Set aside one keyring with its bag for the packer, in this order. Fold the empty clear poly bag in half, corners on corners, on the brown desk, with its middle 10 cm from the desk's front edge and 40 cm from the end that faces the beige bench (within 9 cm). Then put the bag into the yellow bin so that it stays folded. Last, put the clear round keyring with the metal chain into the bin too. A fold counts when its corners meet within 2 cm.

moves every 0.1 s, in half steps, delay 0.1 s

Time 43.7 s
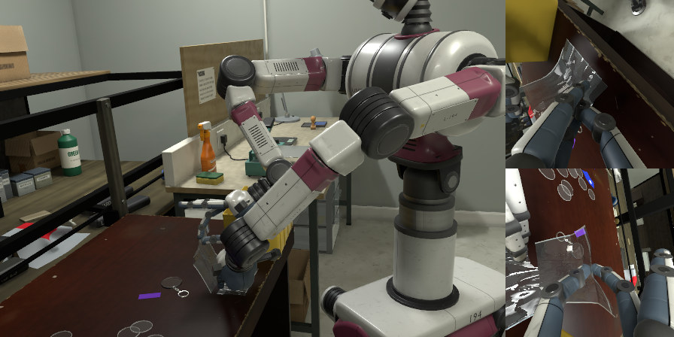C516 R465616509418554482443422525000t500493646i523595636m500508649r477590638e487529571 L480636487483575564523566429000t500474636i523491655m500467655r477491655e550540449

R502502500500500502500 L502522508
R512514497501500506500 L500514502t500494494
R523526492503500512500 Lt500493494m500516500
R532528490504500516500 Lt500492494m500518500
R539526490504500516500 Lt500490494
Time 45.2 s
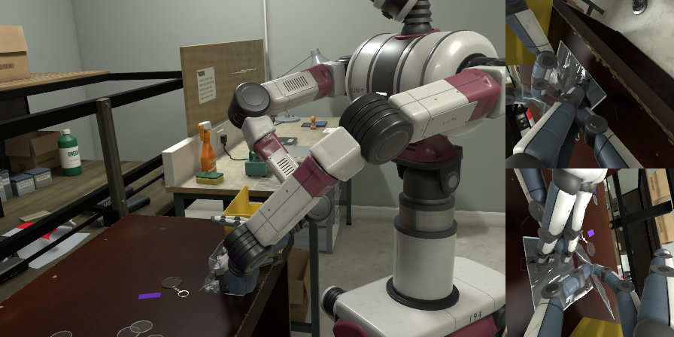C516 R480627505409539484459411521000t500493646i523595636m500508649r477590638e495546553 L481640489482574564523567429000t500472638i523490656m500461657r477490656e550543449

hold
Li500502499m500527499r500504499
Lt500490493m500525499
Lm500528499
R500500500
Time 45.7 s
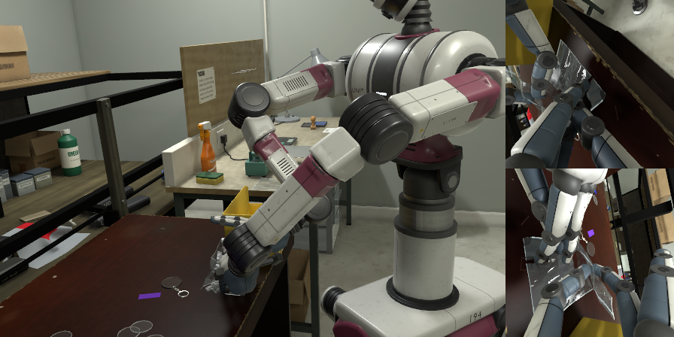C516 R480626505409539484459411521000t500493646i523595636m500508649r477590638e495546553 L481640489482574564523567429000t500472639i523491655m500459657r477490656e550543449

Li500502500
hold
Lr500505499
hold
hold
hold
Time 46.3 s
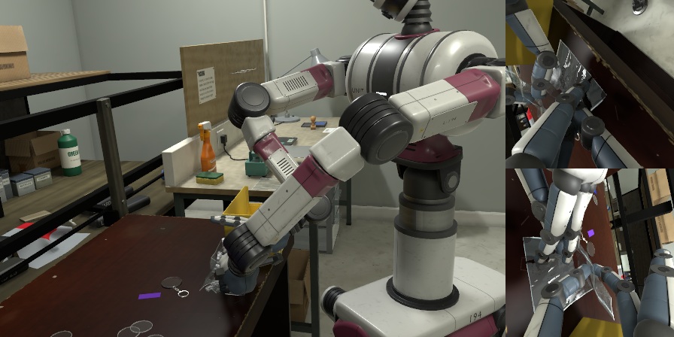C516 R480626505409539484459411521000t500493646i523595636m500508649r477590638e495546553 L481640489482574564523567429000t500472639i523491655m500459657r477490656e550543449

hold
Lr500505498
hold
hold
Lr500505499
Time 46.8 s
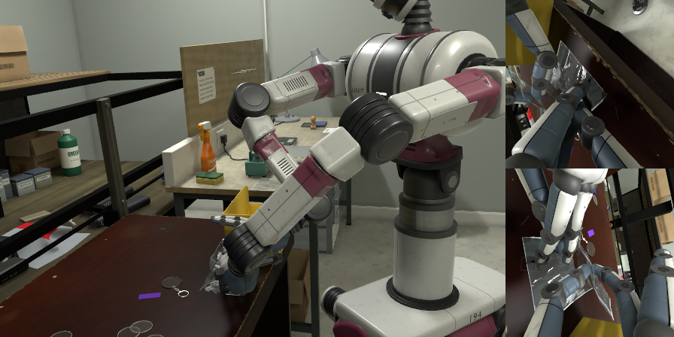C516 R480626505409539484459411521000t500493646i523595636m500508649r477590638e495546553 L481640489482574564523567429000t500472639i523491655m500459657r477491655e550543449

Lr500506498
hold
Lr500505499
Lr500507498
Lr500506499
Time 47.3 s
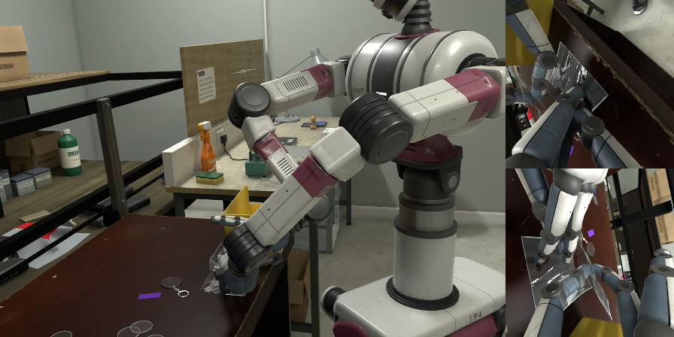C516 R480626505409539484459411521000t500493646i523595636m500508649r477590638e495546553 L481640489482574564523567429000t500472639i523491655m500459657r477492655e550543449

Lr500505499
hold
Li500501500r500504499
hold
Lr500503499
